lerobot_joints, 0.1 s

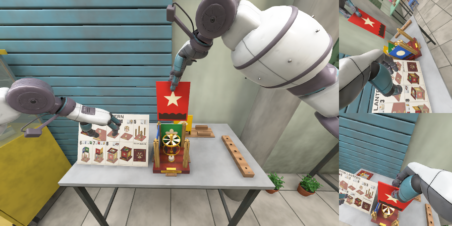R joints 122 37 -58 113 71 -93 78, 694 -15 468, 2 34 -94, 100 -2 1, 0, tips 21 48 153, 34 68 154, 9 67 155. L joints 105 77 -62 125 88 -59 -27, 641 287 271, 37 14 -92, -36 93 0, 50, tips 21 -23 153, 34 -93 155, 9 -94 155. Torso joints 391. Base. Head 0 29. Camera 241 0 588, 88 0 -48, 0 -100 0
{"right_j1.pos": 122.2, "right_j2.pos": 37.1, "right_j3.pos": -57.8, "right_j4.pos": 113.4, "right_j5.pos": 71.3, "right_j6.pos": -93.5, "right_j7.pos": 78.1, "right_grip.pos": 0, "right_thumb_x.pos": 21.2, "right_thumb_y.pos": 47.7, "right_thumb_z.pos": 153.0, "right_index_x.pos": 33.7, "right_index_y.pos": 67.5, "right_index_z.pos": 154.2, "right_middle_x.pos": 8.6, "right_middle_y.pos": 66.9, "right_middle_z.pos": 154.8, "left_j1.pos": 104.7, "left_j2.pos": 76.6, "left_j3.pos": -62.5, "left_j4.pos": 125.5, "left_j5.pos": 88.2, "left_j6.pos": -59.2, "left_j7.pos": -27.4, "left_grip.pos": 42, "left_thumb_x.pos": 21.4, "left_thumb_y.pos": -22.5, "left_thumb_z.pos": 153.5, "left_index_x.pos": 33.9, "left_index_y.pos": -92.8, "left_index_z.pos": 154.6, "left_middle_x.pos": 8.9, "left_middle_y.pos": -93.6, "left_middle_z.pos": 155.0, "t1.pos": 390.7, "forward.pos": 0.0, "left.pos": 0.0, "turn_left.pos": 0.0, "pan.pos": 0.1, "tilt.pos": 28.6}

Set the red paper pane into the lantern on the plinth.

{"right_j1.pos": 120.5, "right_j2.pos": 38.5, "right_j3.pos": -57.3, "right_j4.pos": 119.2, "right_j5.pos": 71.8, "right_j6.pos": -94.6, "right_j7.pos": 81.9, "right_grip.pos": 0, "right_thumb_x.pos": 22.3, "right_thumb_y.pos": 59.4, "right_thumb_z.pos": 149.1, "right_index_x.pos": 32.7, "right_index_y.pos": 63.4, "right_index_z.pos": 152.9, "right_middle_x.pos": 8.8, "right_middle_y.pos": 60.4, "right_middle_z.pos": 151.0, "left_j1.pos": 104.8, "left_j2.pos": 76.6, "left_j3.pos": -62.5, "left_j4.pos": 125.4, "left_j5.pos": 88.1, "left_j6.pos": -59.3, "left_j7.pos": -27.3, "left_grip.pos": 43, "left_thumb_x.pos": 21.8, "left_thumb_y.pos": -22.0, "left_thumb_z.pos": 153.5, "left_index_x.pos": 33.9, "left_index_y.pos": -92.8, "left_index_z.pos": 154.5, "left_middle_x.pos": 8.9, "left_middle_y.pos": -93.6, "left_middle_z.pos": 155.0, "t1.pos": 390.7, "forward.pos": 0.0, "left.pos": 0.2, "turn_left.pos": 0.0, "pan.pos": 0.0, "tilt.pos": 28.6}
